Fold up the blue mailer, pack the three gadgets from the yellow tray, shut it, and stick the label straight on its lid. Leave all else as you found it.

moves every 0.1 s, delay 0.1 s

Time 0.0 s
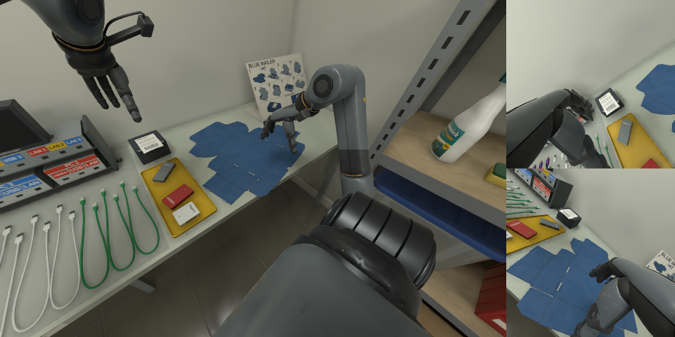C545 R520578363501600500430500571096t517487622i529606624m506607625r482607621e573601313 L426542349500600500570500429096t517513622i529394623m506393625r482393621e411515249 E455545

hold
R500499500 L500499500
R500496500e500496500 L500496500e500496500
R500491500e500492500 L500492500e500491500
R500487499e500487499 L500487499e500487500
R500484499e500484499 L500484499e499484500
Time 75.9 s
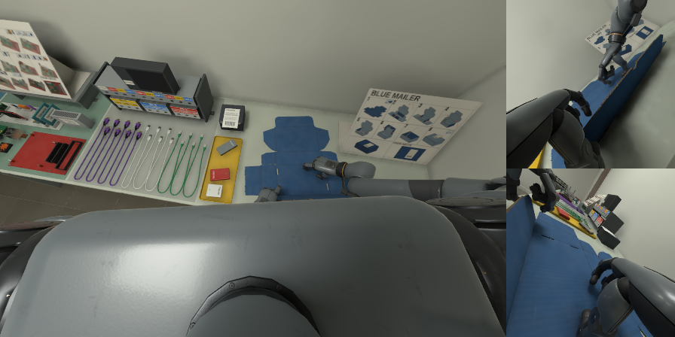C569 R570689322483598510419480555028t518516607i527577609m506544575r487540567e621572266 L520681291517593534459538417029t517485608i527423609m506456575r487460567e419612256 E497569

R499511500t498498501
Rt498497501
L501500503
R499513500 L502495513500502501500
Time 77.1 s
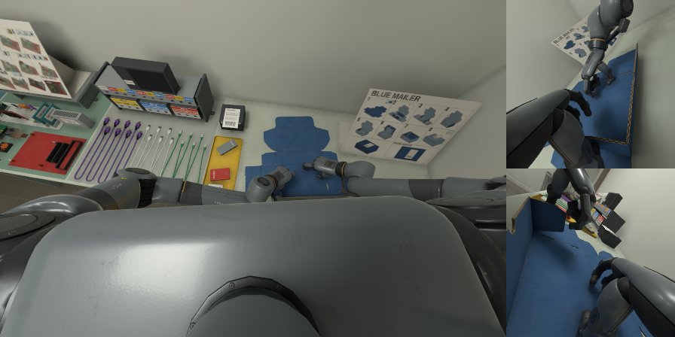C569 R570689322484598509418482555029t518516607i527577609m506544575r487540567e621572267 L535676306509599509426513434029t517485608i527423609m506456575r487460567e425604281 E497569

Rt497496502 L532510486492511510500
L527513482493509508500
L521516480495507507500
L513512487497504504500
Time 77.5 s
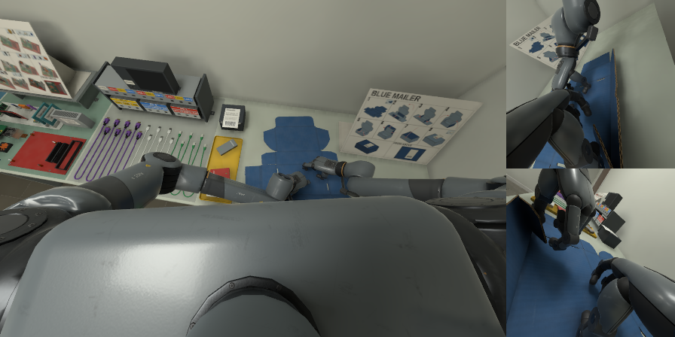C569 R570689322484598509418482555030t518515608i527577609m506544575r487540567e621571267 L546680299497600499415496447029t517485608i527423609m506456575r487460567e441601290 E497569

L505504497
Rt497497502 L493492508500498498500
L482480517502495496500e473494506
L477478529503494496500e468490509
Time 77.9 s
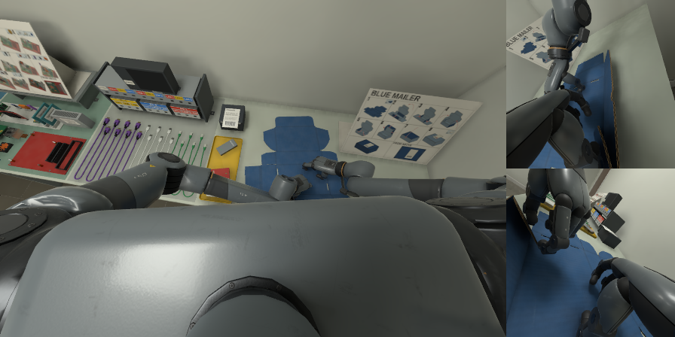C569 R570689322484598509418482555030t517515608i527577609m506544575r487540567e621572267 L546679298496600498415496447028t517484608i527423609m506456575r487460567e443601290 E497569

L477481538503495496500e471487510
L481486545502497497500
L484489548501498497500
L485491550501498498500
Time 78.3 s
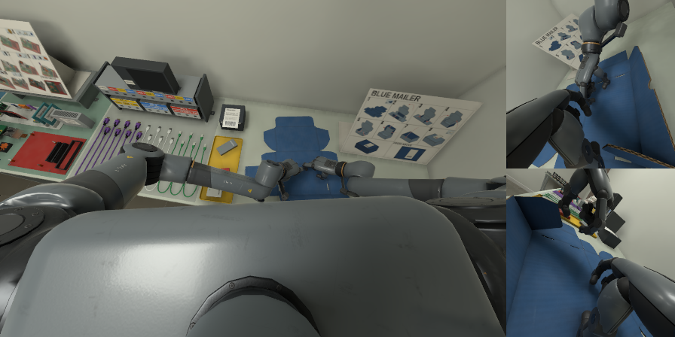C569 R570689322484598509418482555030t517515608i527577609m506544575r487540567e622572267 L537671314502600502418503442028t517484608i527423609m506456575r487460567e432596294 E497569

Rt498498502 L484492549501498498500e489483512
L483493549502498498500e490483512
L482494548502498498500
L477503540
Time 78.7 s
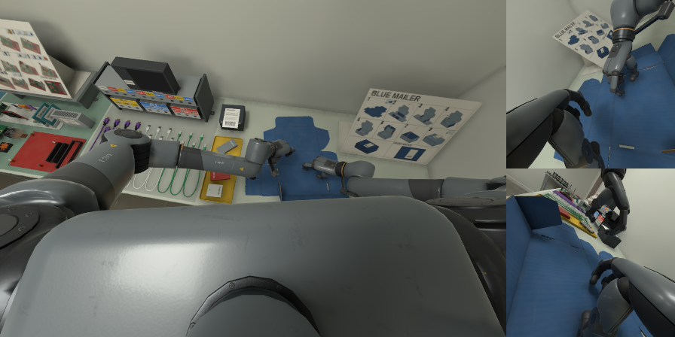C569 R570689322484598509418482555029t517515608i527577609m506544575r487540567e621571267 L529667334505600505420507440028t517484608i527423609m506456575r487460567e426588299 E497569

L470514530500499499500
Rt497497502 L465526517
L465533506
L476536501
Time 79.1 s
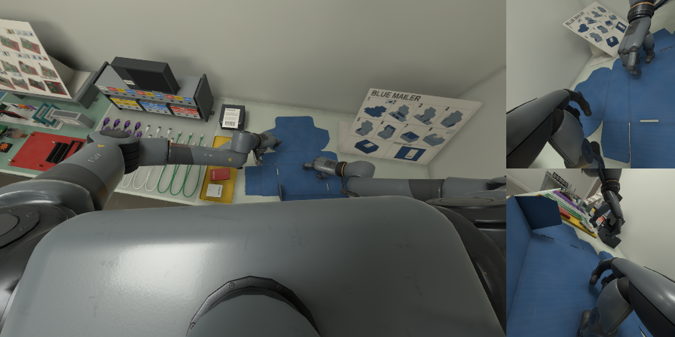C569 R570689322484598509418482555029t517516608i527577609m506544575r487540567e621571266 L516674344507600505421509439028t517484608i527423609m506456575r487460567e420587298 E497569

L489537501
L498533501
L501525502
L502514502
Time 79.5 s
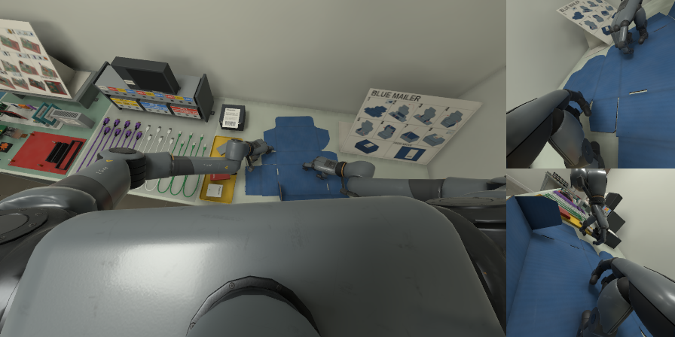C569 R570689322484598509418482555029t517515608i527577609m506544575r487540567e621571267 L510688344507600505421509439028t517484608i527423609m506456575r487460567e421595291 E497569

L501506502
Rt498497503
Lt500501500
hold
L503502503
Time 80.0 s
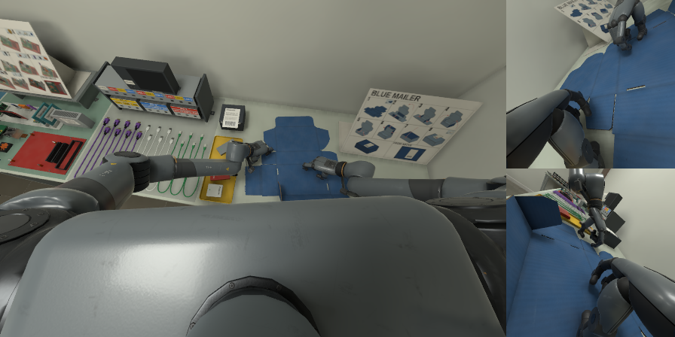C569 R570689322484598509418482555029t517515608i527577609m506544575r487540567e621571267 L510690343507600506421509439028t518484608i527423609m506456575r487460567e423597289 E497569

L504502503
L505502503
Rt497496503 L506502502
L506502502
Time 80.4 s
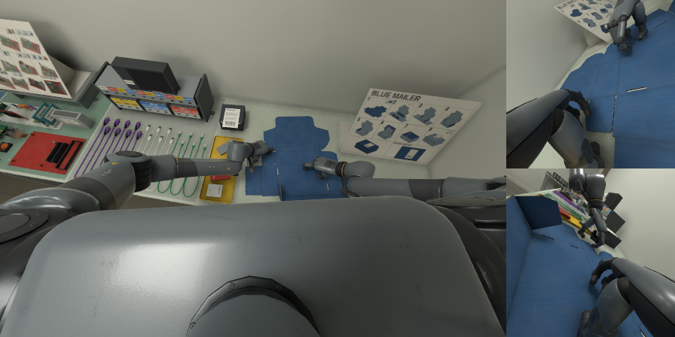C569 R570689322484598509418482555029t517515608i527577609m506544575r487540567e622571267 L512690344507600506421509439029t517485608i527423609m506456575r487460567e424597290 E497569

L506502503500500500500
L505502503
L505502502
L506502502
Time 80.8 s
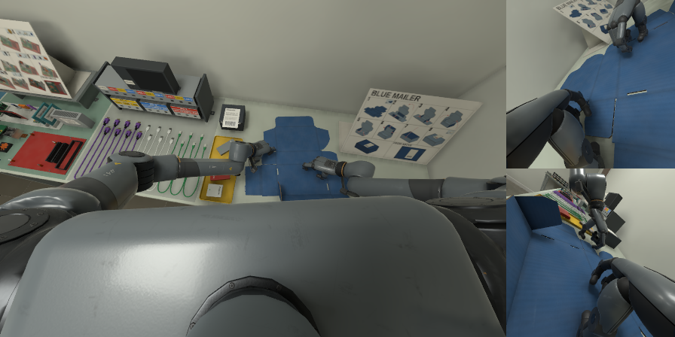C569 R570689322484598509418482555029t517515608i527577609m506544575r487540567e621571267 L513690344507600506421509439029t517485608i527423609m506456575r487460567e425597290 E497569

L506503503
L505503503
L505502503
L506502503
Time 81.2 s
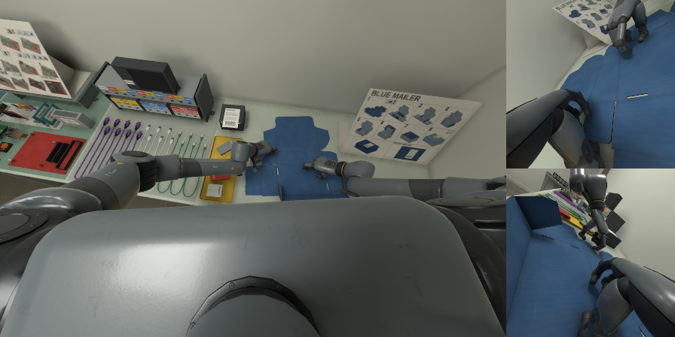C569 R570689322484598509418482555029t517515608i527577609m506544575r487540567e621572267 L515690344507600506421509439029t517485608i527423609m506456575r487460567e427598290 E497569

L506501502
L501502502
hold
L501502503t501499500
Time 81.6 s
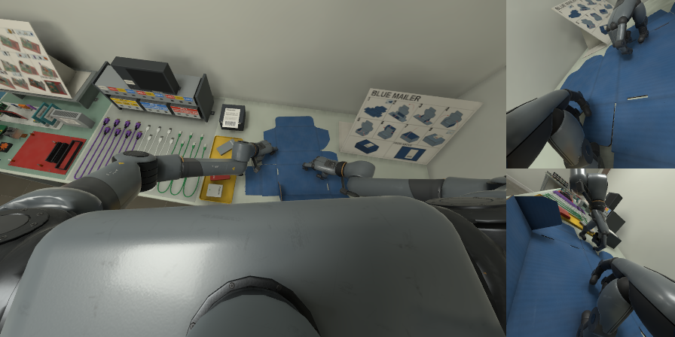C569 R570689322484598509418482555029t517515608i527577609m506544575r487540567e622571267 L516690344507600506421509439029t517485608i527423609m506456575r487460567e427598290 E497569

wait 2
Rt498497503
hold
L504496502
L508487503
L513481503t500499500
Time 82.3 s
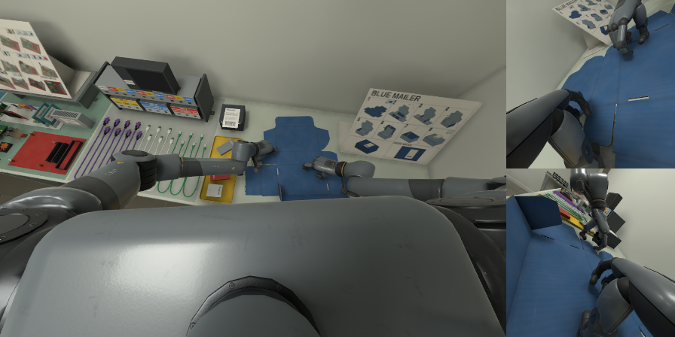C569 R570689322484598509418482555029t517515608i527577609m506544575r487540567e622571267 L516688344507600506421509439030t517485608i527423609m506456575r487460567e427598291 E497569

L519479503
L525481502t502498499
L531484502t504497498
L534491502
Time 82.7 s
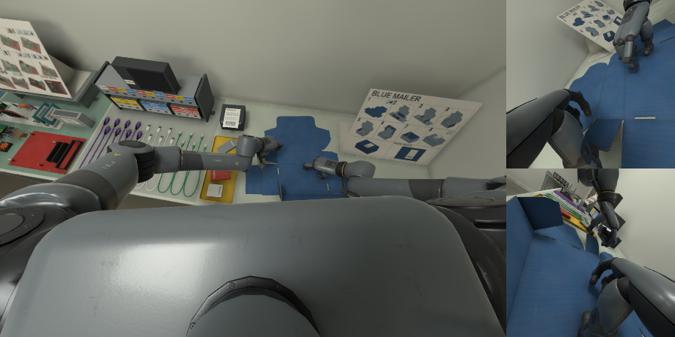C569 R571689322485598509418482555029t516515608i527577609m506544575r487540567e622571267 L522679345506600506421508439031t513487608i527423609m506456575r487460567e427593295 E497569

L537500502t506497499
R501515500 L537510500t509497499
Rt502499503 L536519499t510496499e533513494
Rt503499503 L531526501t510498499
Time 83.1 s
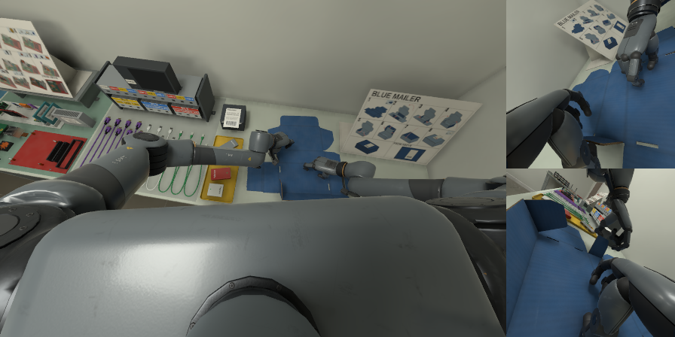C569 R571689323485598510418482554030t514514608i527577609m506544575r487540567e622572268 L535677345506600505420507440028t516484607i527423609m506456575r487460567e436591300 E497569

R500515500t503499503 L522515504
R498515500 L511515504t508496499
R498515500501500503500t503498504 L505514505t511495498
R498515501 Lt512494498m500503500
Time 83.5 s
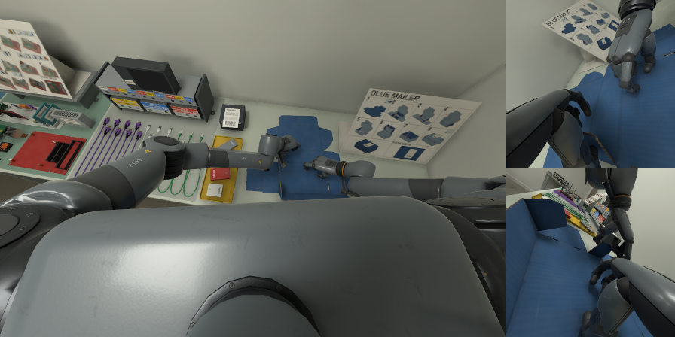C569 R571689323485598510418482554029t515515608i527577609m506544575r487540567e622572268 L541680345504600506420507441033t512488608i527423609m506453575r487459566e446594299 E497569

Lt513493498m500504499
Rt504498504 Lt514493498m500505499
L501512506t515492497
L501506509498497495500m500506498r500500501
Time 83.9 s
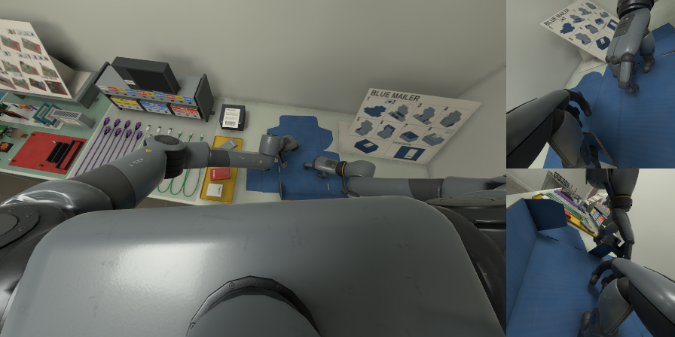C569 R571689323485598510418482554030t516515608i527577609m506544575r487540567e622572268 L541680345503600506419506442033t513488608i527423609m506453576r487460566e447593299 E497569

Rt504499503 L503498512498499494500t516491497m500505500
R498516499t504499503 L510497514498499494500t516491496m500505499
L519499512498499494500t513490494m500504499
Rt505500503 L523508506t513489493m500504498r500500499
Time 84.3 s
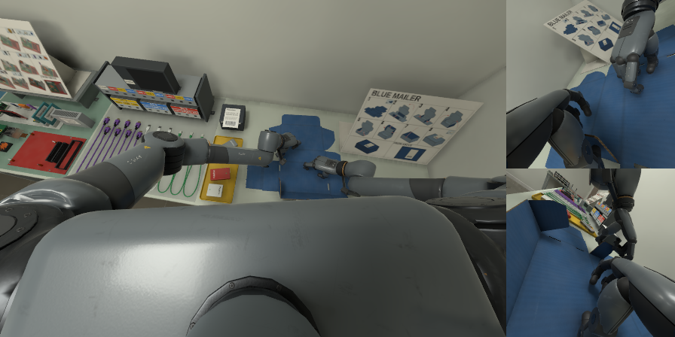C569 R571689323486598510418483554030t516514608i527577609m506544575r487540567e622571267 L542678347506600505418508443033t516489611i527423609m506456576r487460567e446592300 E497569

R497515497 L524519503t514488491
R497515497 L520529502t515486491
L513535504t517486490m500507493
R498516498t506499504 L507520504499497496500t505497496m500499499
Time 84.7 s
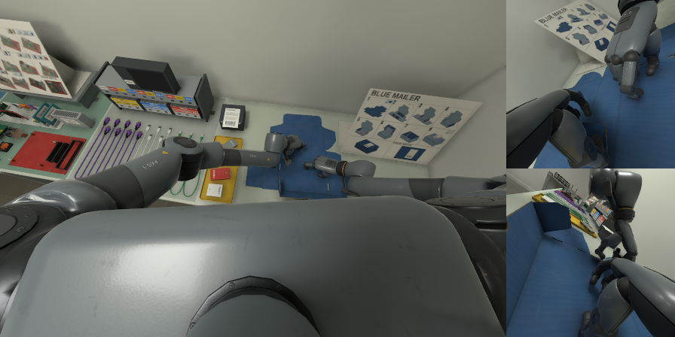C569 R571689323485598510418482554029t517515608i527577609m506544575r487540567e621571267 L549686347507600504418508443020t527477604i527423609m506459575r487460566e456593297 E497569

R496515496 L499506503t501500498m500497501
L494487503t499503500
R495514496 L490469504t497505501m500498501
L483459504t496506502e453482524
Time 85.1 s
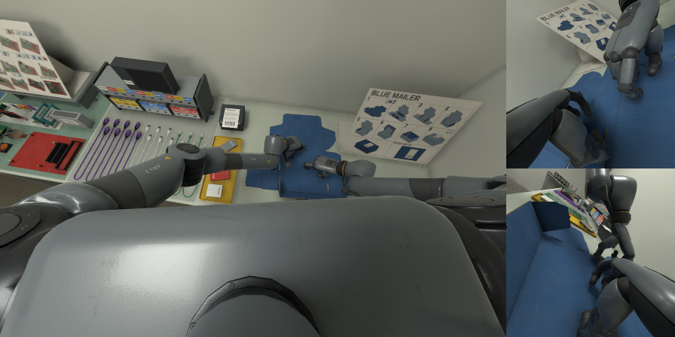C569 R571689323485598510418482554029t518515608i527577609m506544575r487540567e621571267 L548684347510599504419510442019t529475602i527423609m506457575r487460566e458596294 E497569

L474459502t491507503e451478522
L465467496t491508504e448481513
L458478488t492506503e448486503
L456492481e450493493
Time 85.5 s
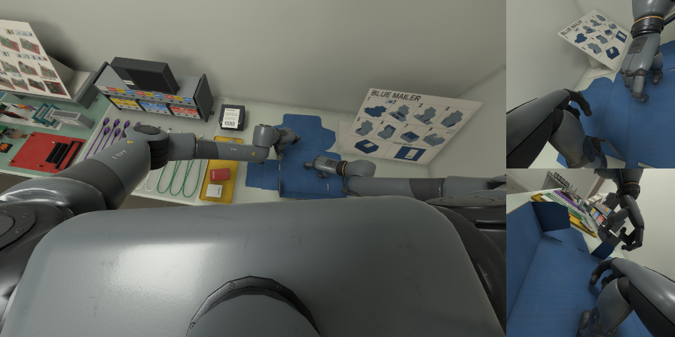C569 R571689323485598510418482554029t518515608i527577609m506544575r487540567e621571267 L536668346510599504420511442026t520482607i527423609m506456575r487460566e437588302 E497569

Rt503499504 L455501477e453498485
L454506474e455500479
L454506474e457498476
L455508474e460497474
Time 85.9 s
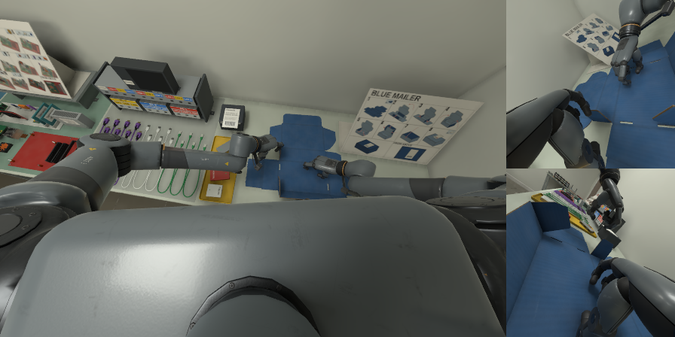C569 R571689323485598510418482554030t517515608i527577609m506544575r487540567e621571267 L516667335510599504420511442029t518485608i527423609m506456575r487460566e416587295 E497569

L455509475e463497471
R497515496 L460519478e472503469
L467531482e483511469
Rt504500504 L479539487e497518474
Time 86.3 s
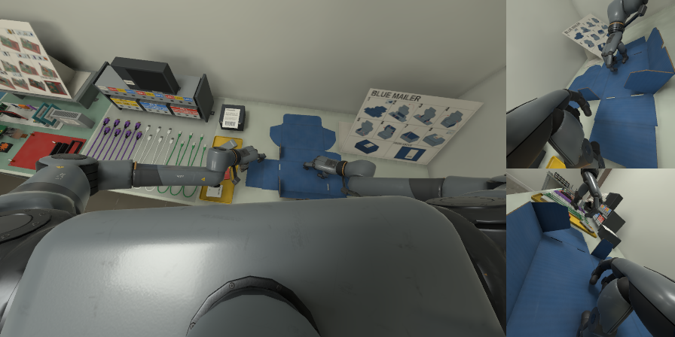C569 R571689323485598510418482554030t517515608i527577609m506544575r487540567e621571267 L498673325510599504420511442029t518485608i527423609m506456575r487460566e400587283 E497569

L491540494
L499535499
L501526501
L501515502
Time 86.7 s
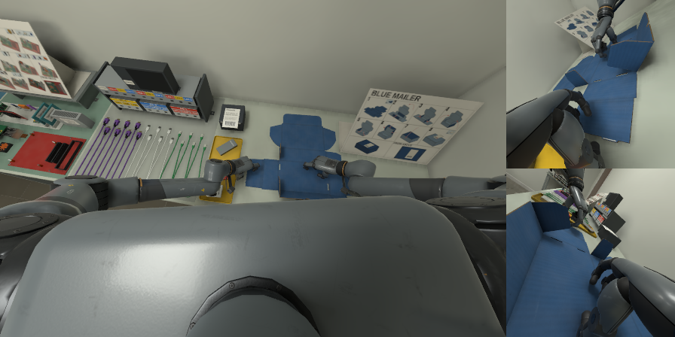C569 R571689323485598510418482554030t517515608i527577609m506544575r487540567e621571267 L494688322510599504419510442029t518485608i527423609m506456575r487460566e402595273 E497569

hold
hold
Rt504500504 L500505502
hold
